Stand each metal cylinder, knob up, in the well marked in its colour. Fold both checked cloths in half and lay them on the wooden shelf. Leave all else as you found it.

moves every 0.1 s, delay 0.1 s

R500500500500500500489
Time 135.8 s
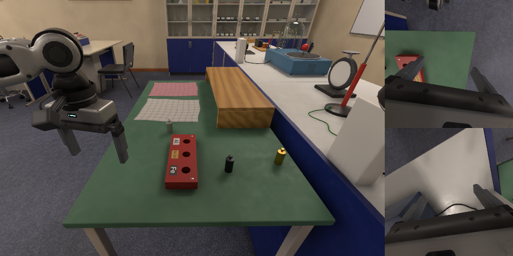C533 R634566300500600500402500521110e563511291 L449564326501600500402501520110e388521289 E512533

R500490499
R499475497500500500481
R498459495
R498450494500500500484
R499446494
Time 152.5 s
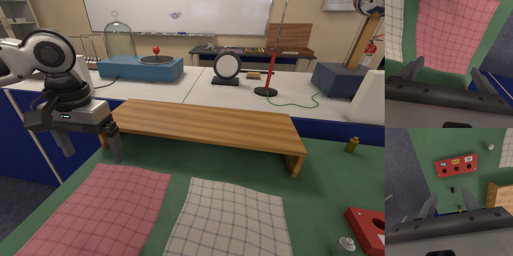C533 R631528299500600500402500518057e563493285 L447564325501600500402501518110e387521286 E510533

E372518
E362520
E367520
E386517
E418512
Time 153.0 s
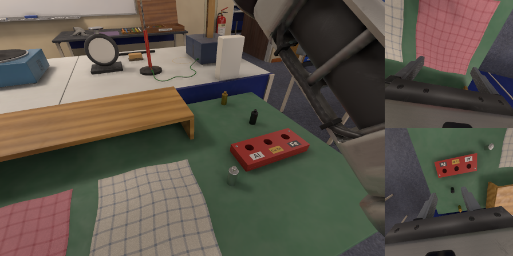C539 R561526366500600500411500454057e516491313 L399562273500600501411501454110e376519206 E472538

hold
hold
hold
hold
hold
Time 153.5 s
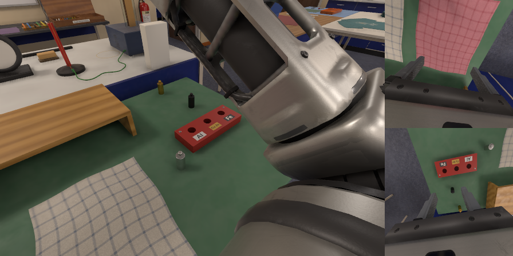C541 R521525378500600500428500431057e493490315 L391561244500600501428501431110e388518173 E456541

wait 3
R502500500
R505501501500500498500
R509501502500500496500
R513502502500499495500e499507505
R517502503501499493500e498509506
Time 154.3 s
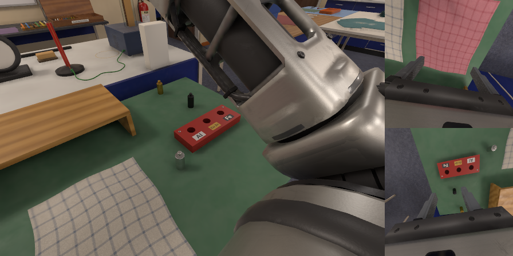C541 R523525379503600500428503431057e492491315 L391561244500600501428501431110e388518172 E456541

R521502503501499491500e498511507
R525501503500499490500e499512507
R528500502499498488500e500514510
R531498502499498486500e500517511
R533495501499498484500e500519512
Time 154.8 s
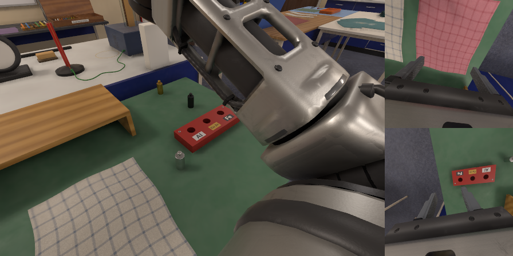C541 R536526380522598501432516429057e492496319 L391561244500600501428501431110e388518172 E456541

R535492500498497482500e500521511
R536489498496497480500e500524511
R535486497495496479500e501525512
R534481496494496477500e502527512
R532476495493496475500e503529511
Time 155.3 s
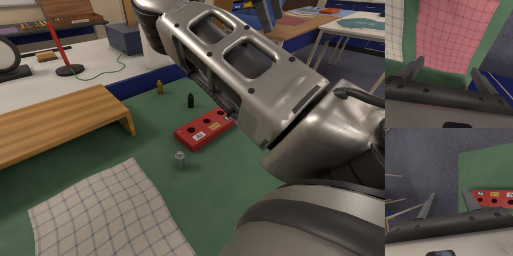C541 R555520379554584497445533423057e492508326 L391561244500600501428501431110e388518172 E456541

R528472494491496474500e505532511
R523467494489496473500e508533512
R517463494488496471500e510533513
R510459495486496470500e511535511
R502457497484496469500e514537509
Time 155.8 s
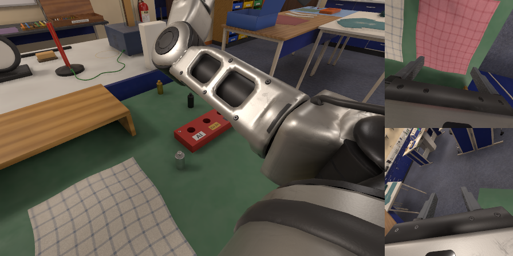C541 R567503376588546490470539413057e496524332 L391561244500600501428501431110e388518172 E456541

R492456499482497467500e517537509
R481457501481499466500e520538507
R471458502480500465500e524536507
R461461502480503464500e528535506
R451465498482506464500e530531505
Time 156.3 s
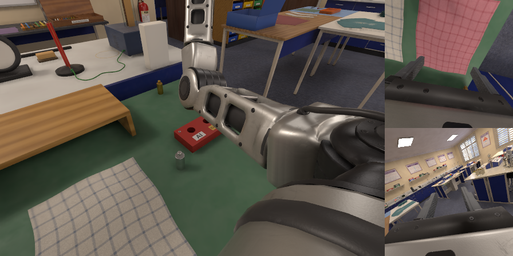C541 R558480376598482488491516402057e506544337 L391561244500600501428501431110e388518172 E456541

R444470492486510464500e533527504
R439474483492513464500e536522504
R436480473498515464500e540516505
R434488464505515464500e544510505
R434498457511514465500e546503505
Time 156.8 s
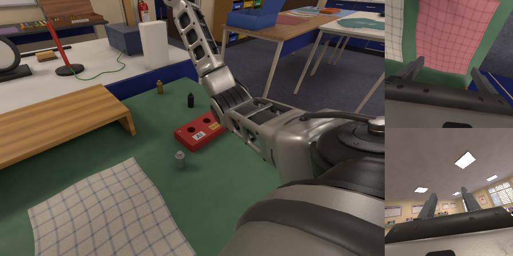C541 R526466368561424477476509403057e523556339 L391561244500600501428501431110e388518172 E456541

R434512453515513465500e547498504
R436527453517512466500e548492503
R442542454518511467500e548488501
R450555453520511469500e546486499
R459566446525512473500e541482498
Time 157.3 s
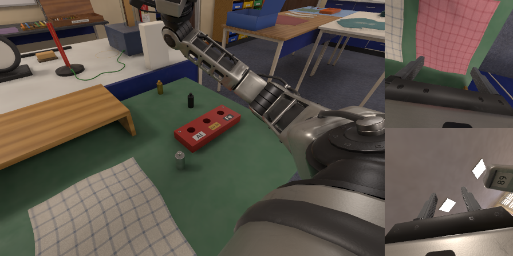C541 R492480344500415447474551418057e548555341 L391561244500600501428501431110e388518172 E456541

R472571435534514483500e536479497
R489568429543513498500e525476499
R502560431549509512500e514477501
R509553440550503522500e507480502
R513548451549498529500e501481503
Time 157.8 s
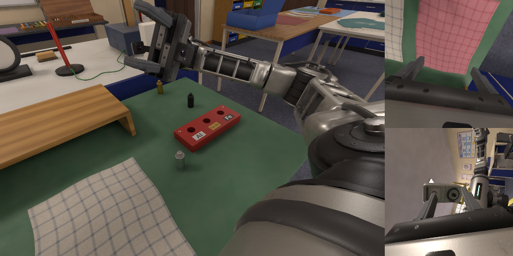C541 R483514311475466409465590476057e564545340 L391561244500600501428501431110e388518172 E456541

R515545463546493532500e500483503
R515544474544488533500e499484503
R514542485541485532500e499486502
R513539494539483530500e498485502
R511536502537480528500e499486502
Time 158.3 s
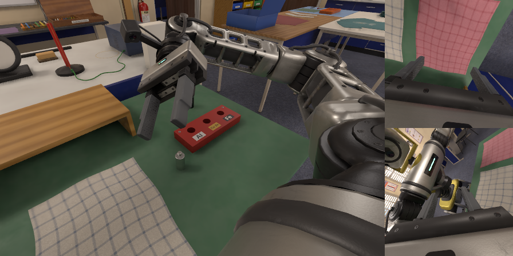C541 R490539296492535407418551526057e565537341 L391562244500600501428501431110e388518172 E456541

R509532509535479526500e498486501
R507528515532478523500e500486500
R506524518530477520500e501488500
R505519521529477517500e500490500
R503515523528478514500e501492500
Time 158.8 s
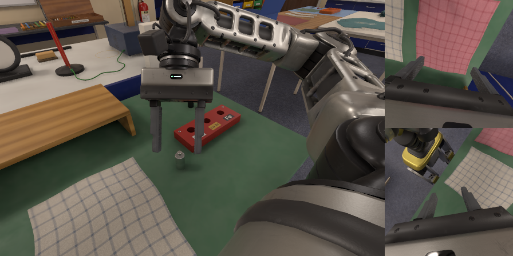C541 R494554302497581441400499503057e565529341 L391561244500600501428501431110e388518172 E456541

R502511523526479512500e500490499
R501507522523479509500e501491500
R501503522521481507500e500491499
R500501521520483506500e500492499
R500500519518485505500e502495499
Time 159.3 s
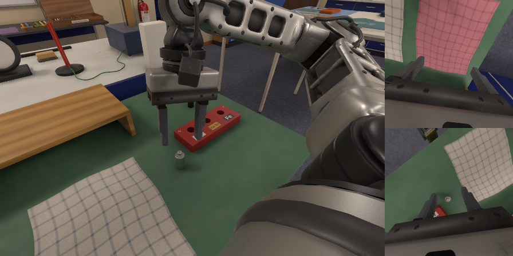C541 R495558314495598481408488462057e565524341 L391561244500600501428501431110e388517172 E456541

R500498516516486504500e502495499
R500497514514488502500e501496500
R499497512512490502500e501495499
R499497510509493501500
R500498508507495501500
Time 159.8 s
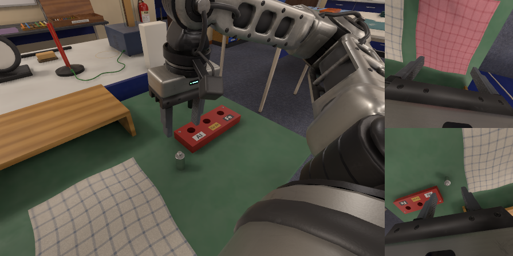C541 R495557322491599506420496440057e566522340 L391561244500600501428501431110e388518172 E456541

R500498505505496500500
R500499503
R499499501501499500500
hold
hold
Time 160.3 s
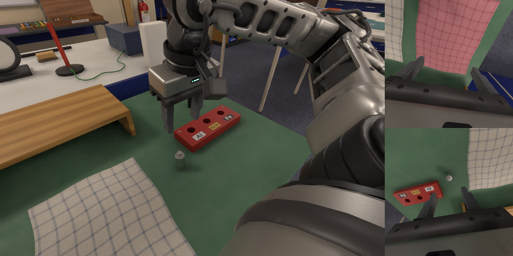C541 R495556324491599512423500436057e566521340 L391561244500600501428501431110e388518172 E456541

R500502500
R500514500
R500527500
R501538500
R501543499
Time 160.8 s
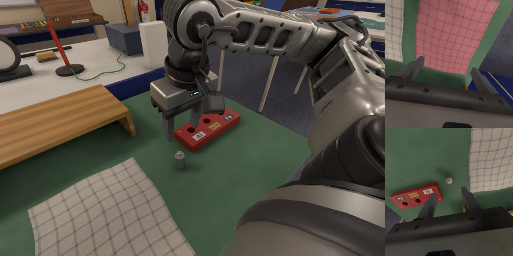C541 R495564324491599512423500436057e567523340 L391561244500600501428501431110e388518172 E456541

R500538499
R500528500
R500514500
hold
R500500500
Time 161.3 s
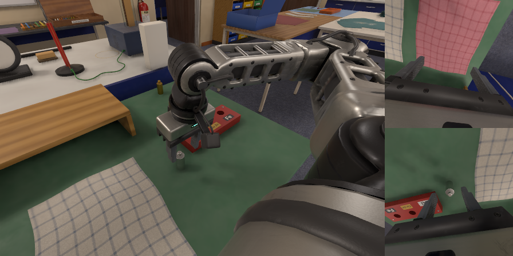C541 R495579324491599512423500436057e569529339 L391561244500600501428501431110e388518172 E456541

hold
R499501501500500500496
R496506505
R493513509500500500494
R493520509
R495523507500500500497
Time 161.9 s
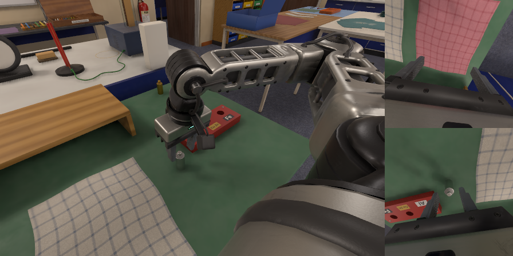C541 R493583327491599512423500437047e568530340 L391561244500600501428501431110e388518172 E456541

R497521504e500503501
R499517501
R499509500
hold
hold
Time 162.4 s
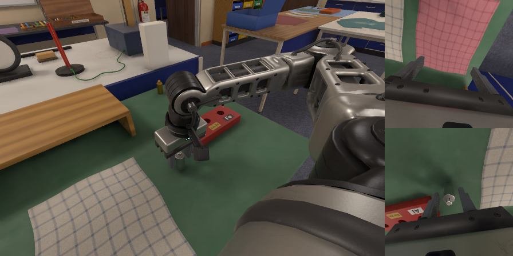C541 R492591328491599512423500436044e567532340 L391561244500600501428501431110e388518172 E456541

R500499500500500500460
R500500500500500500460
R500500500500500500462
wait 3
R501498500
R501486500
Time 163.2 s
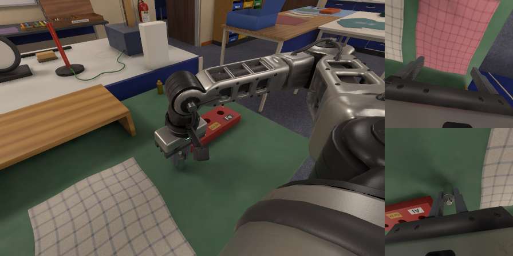C541 R492591328491599512423500437023e567532340 L391561244500600501428501431110e388518172 E456541

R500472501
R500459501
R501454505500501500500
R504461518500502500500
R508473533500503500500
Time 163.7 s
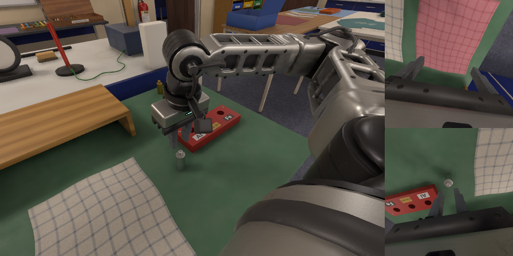C541 R493573330490599512422500437015e567528340 L391561244500600501428501431110e388518172 E456541

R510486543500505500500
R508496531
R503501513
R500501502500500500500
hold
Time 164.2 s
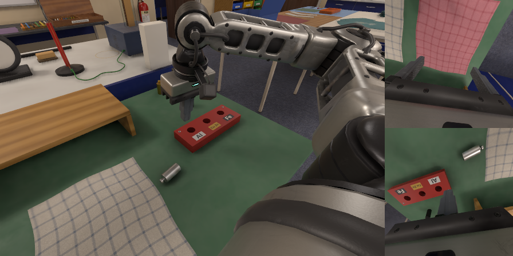C541 R496568344491599512419500441000e572527338 L391561244500600501428501431110e388518172 E456541

hold
R498501497502505500510
R496501493504511500517
R494501490506515500500
R494502489507517500510
R494502489507518499500
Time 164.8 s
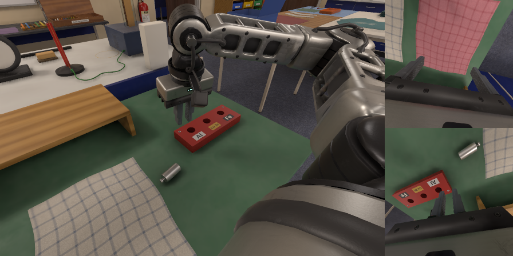C541 R495568342493598516413502450017e569527339 L391561244500600501428501431110e388518172 E456541

R493502488507518499510
R493502488507518500500
R494502488507518500507
R494502488507518500500e473490506
R494502488507518500504e472482504
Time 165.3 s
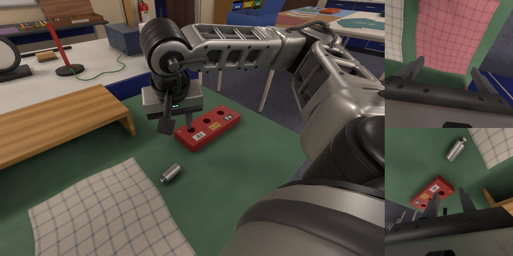C541 R491569335502595532401508485044e556526344 L391561244500600501428501431110e388518172 E456541

R495502488507518499500e469479502
R495503487507518499500e466478500
R494504487507518500500e467476498
R494504487507518500500e465477495
R495504487507518500500e466478493
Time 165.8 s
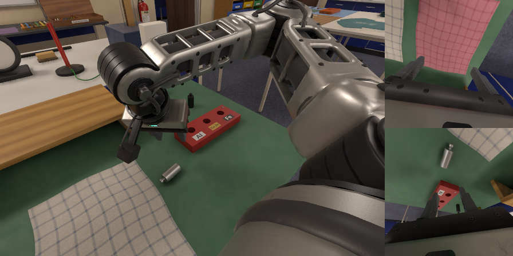C541 R488571328516590542402509519048e540515345 L391561244500600501428501431110e388518172 E456541

R495504487507518500500e466476490
R495504487507518500500e465475486
R494504487507518500500e465476484
R494506487507518500500e466484484
R495509487507517500500e469494487
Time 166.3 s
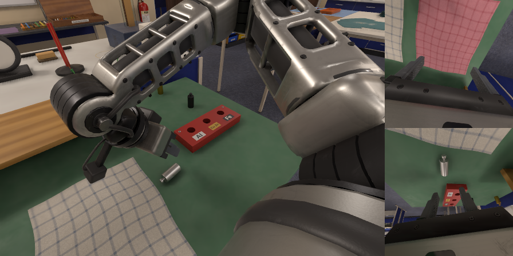C541 R485573321531583546414504551048e521502339 L391561244500600501428501431110e388518172 E456541

R497516490505512500500e476505493
R498520495502507500500
R500515498
hold
hold
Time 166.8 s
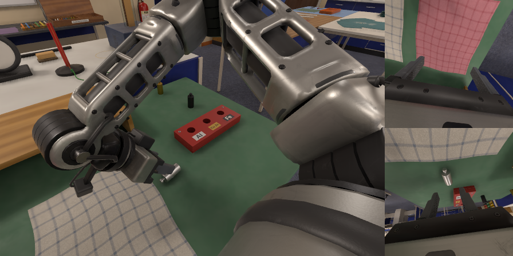C541 R484581317540580545425500567048e509504335 L391561244500600501428501431110e388518172 E456541

hold
R502510503
R504520505501499500497
R505527506
R504528505500499500500
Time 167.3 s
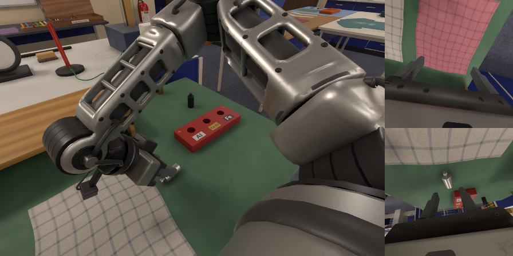C541 R485585318540580545425500566045e509506336 L391561244500600501428501431110e388518172 E456541

R502525503
R501518501
R500509500
R500503500
hold
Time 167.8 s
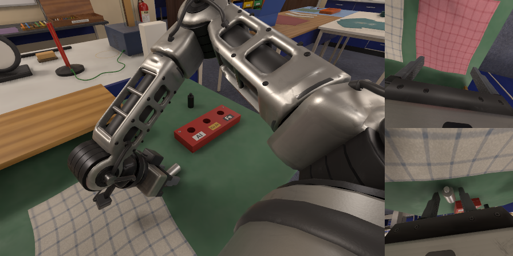C541 R486596320540579546424500565045e507513337 L391561244500600501428501431110e388518172 E456541

R500500500500499500460
R500500500500499500460
R500500500500500500461
hold
hold
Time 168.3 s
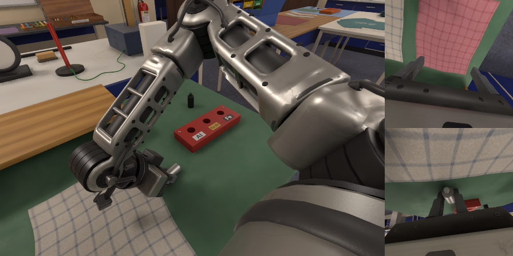C541 R486596320539579546424500565023e507513337 L391561244500600501428501431110e388518172 E456541

hold
R500497500
R500484500
R500468500
R501456501500501502500
R502452504499503504500e528469500
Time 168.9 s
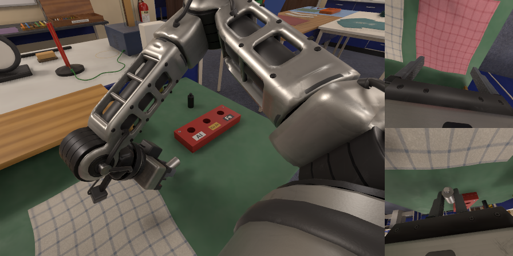C541 R486587320539580546424500565023e510509337 L391561244500600501428501431110e388518172 E456541

R503462507498506509500
R504476510497508513500
R505488512496510515500
R505494513496510516500
R504496513497510516500
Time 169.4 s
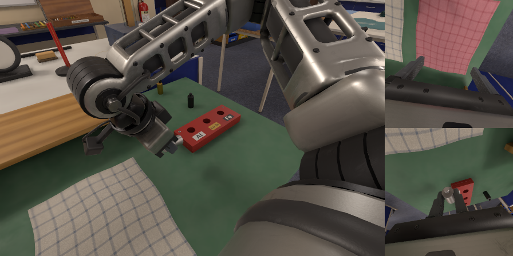C541 R488572324527589537435488575023e529500339 L391561244500600501428501431110e388518172 E456541

R504496513497510516500
R504496512496510516500
R504496512496509516500
R504496513497509515500
R504496513497510515500
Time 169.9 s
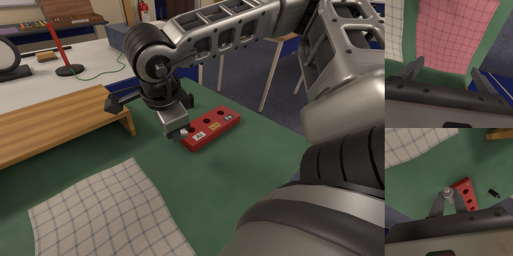C541 R490570331504596528455477586023e552506341 L391561244500600501428501431110e388518172 E456541

R504496513496510516500
R504496513496509516500
R504496513497509516500
R504497513497510516500
R504497513496510516500
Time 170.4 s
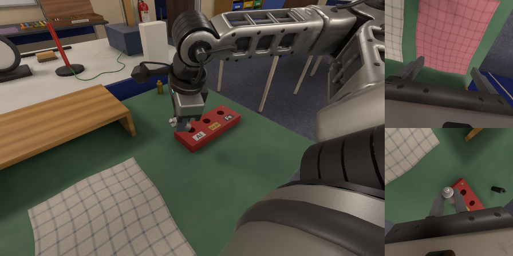C541 R492568338480595523479473594023e573516336 L391561244500600501428501431110e388518172 E456541

R504498514496510515500
R504499514496510515500
R504499514497510516500
R504499514497509516500
R504499514496509516500
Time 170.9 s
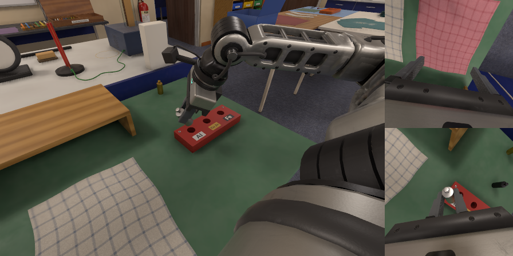C541 R494567345457588522504477597023e588527327 L391561244500600501428501431110e388518172 E456541

R505498514496510516500
R505498514497510516500e518521478
R505498514497510516500e514521479
R504499514496509516500
R505502514496509516500
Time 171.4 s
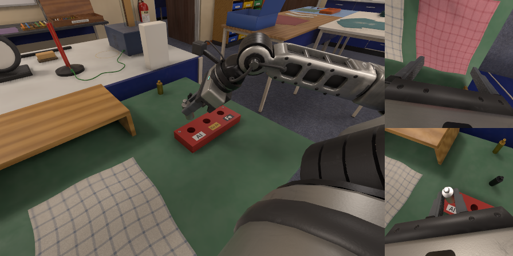C541 R497567353437573527527488596023e598538316 L391561244500600501428501431110e388518172 E456541

R505507514497509515500
R504518511498507511500
R502528507498504507500
R501530503499502503500e503495497
R501526500e502490501
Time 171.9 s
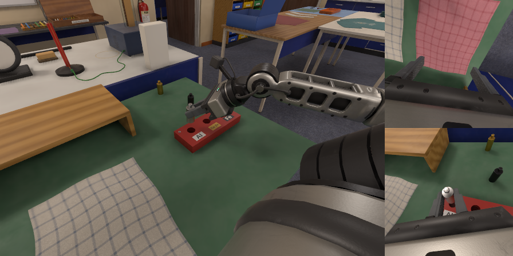C541 R499576359427560531539500592023e602544307 L391561244500600501428501431110e388518172 E456541

R500515499e501493502
R500505500e500498501
Re501498500
hold
hold
